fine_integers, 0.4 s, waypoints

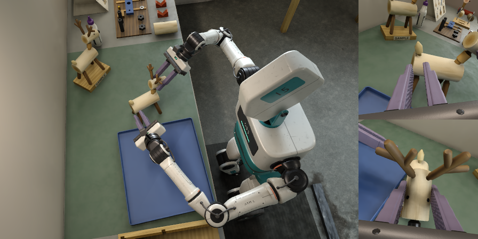R 454 -327 207, 76 26 -60, 33 -94 0, 43. L 559 -202 174, 20 -90 -37, -85 -35 39, 19. Base. Camera 510 427 1324, -9 -44 -89, -97 23 -1
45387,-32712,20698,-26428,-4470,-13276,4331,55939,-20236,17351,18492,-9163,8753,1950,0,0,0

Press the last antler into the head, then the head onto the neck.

45395,-32743,20616,-26458,-4516,-13076,3337,56082,-20289,17291,18503,-9157,8733,1950,6,1,0
